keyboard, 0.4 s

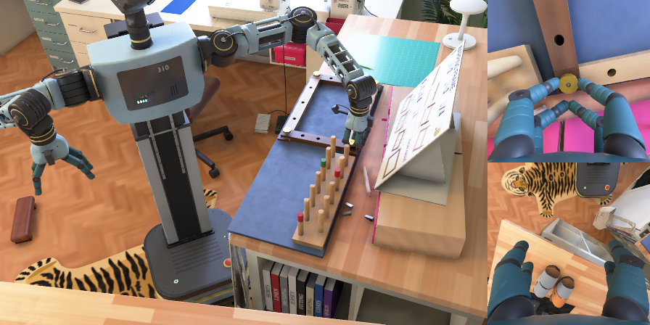R -531 831 866, 0 100 0, 94 0 34, 112, tips 19 -66 131, 19 66 131, -19 66 131, -19 -66 131. L 276 1082 1202, 0 100 0, 57 0 82, 21, tips 19 18 130, 19 -19 131, -19 -6 126, -19 6 126. Base. Camera 2049, -6 69 73, 100 9 0

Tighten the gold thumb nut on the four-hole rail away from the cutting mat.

L> a15 s5 e49 x15 thumb 0 1 1 index 0 -2 2 middle 0 -2 1 ring 0 2 1
